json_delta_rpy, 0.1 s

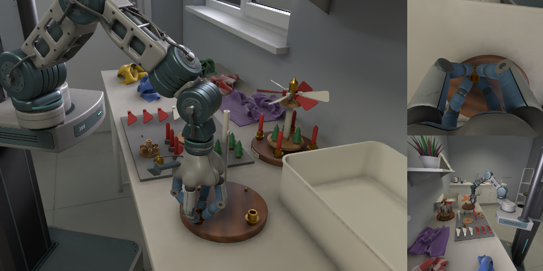R 563 -235 52, 1 0 -100, 17 99 0, 15, tips 0 -17 156, 15 0 156, 0 16 157, -18 0 156. Base. Camera 684 -853 563, -16 88 -45, 98 19 3

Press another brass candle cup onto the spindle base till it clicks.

{"arm": {"position": {"x": 0.0, "y": 0.0, "z": 5.3}, "grip": 0.00}}
